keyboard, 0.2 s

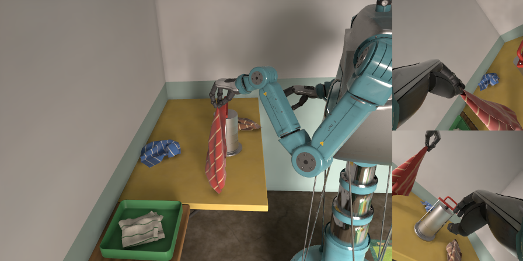R 341 620 1287, -65 75 15, -73 -67 16, 29, tips 15 25 124, 21 69 125, 4 69 125. L 42 485 1058, -34 91 25, 73 42 -54, 0, tips 11 -42 124, 21 -47 125, 4 -50 125. Base. Camera 865, -4 48 87, 100 8 0

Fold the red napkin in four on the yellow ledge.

B -15 -25 5.8
